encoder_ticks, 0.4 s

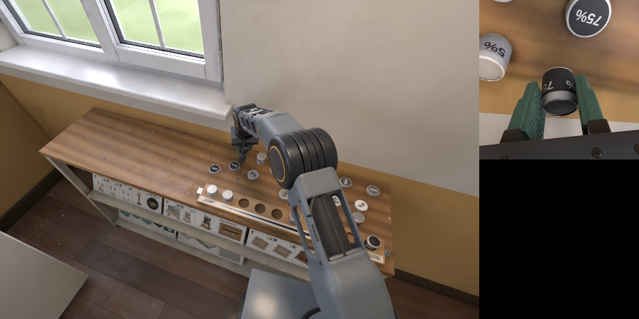R joints -32 57 65 -4 44 15, 603 323 71, 23 8 -97, -33 94 0, 34. Torso joints 455. Base. Camera 15 187 718, 62 16 -77, 25 -97 0
1689,2693,2791,2000,2550,2217,34,455,0,0,2048

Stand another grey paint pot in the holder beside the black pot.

1755,2499,3080,2075,2457,1946,24,455,0,0,2048
